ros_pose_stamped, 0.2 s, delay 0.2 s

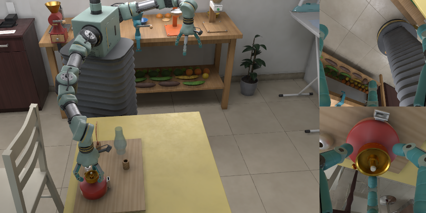R 293 -786 103, 1 0 -100, 18 -98 1, 72, tips 0 -44 147, 38 22 147, -38 22 147. L 537 83 336, 0 0 -100, 0 -100 0, 142, tips 0 82 147, 71 -41 147, -71 -41 147. Base. Camera 822 -1618 1107, -21 79 -57, 97 25 -1
right_pose: {position: {x: 0.2926, y: -0.7862, z: 0.1028}, orientation: {x: 0.996, y: 0.093, z: 0.002, w: 0.002}}
right_gripper: {position: 0.0718}
right_thumb: {thumb_x: 0.0000, thumb_y: -0.0438, thumb_z: 0.1467}
right_index: {index_x: 0.0380, index_y: 0.0223, index_z: 0.1469}
right_middle: {middle_x: -0.0381, middle_y: 0.0218, middle_z: 0.1466}
left_pose: {position: {x: 0.5367, y: 0.0827, z: 0.3364}, orientation: {x: -1.000, y: 0.000, z: 0.001, w: 0.001}}
left_gripper: {position: 0.1421}
left_thumb: {thumb_x: 0.0000, thumb_y: 0.0820, thumb_z: 0.1466}
left_index: {index_x: 0.0711, index_y: -0.0410, index_z: 0.1465}
left_middle: {middle_x: -0.0711, middle_y: -0.0410, middle_z: 0.1465}
base: {forward: 0.0000, left: 0.0000, turn_left: 0.000}

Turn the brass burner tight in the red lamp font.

right_pose: {position: {x: 0.2931, y: -0.7860, z: 0.1025}, orientation: {x: 0.996, y: 0.092, z: 0.002, w: 0.002}}
right_gripper: {position: 0.0495}
right_thumb: {thumb_x: 0.0000, thumb_y: -0.0346, thumb_z: 0.1459}
right_index: {index_x: 0.0294, index_y: 0.0166, index_z: 0.1460}
right_middle: {middle_x: -0.0296, middle_y: 0.0172, middle_z: 0.1457}
left_pose: {position: {x: 0.5369, y: 0.0827, z: 0.3362}, orientation: {x: -1.000, y: 0.000, z: 0.000, w: 0.000}}
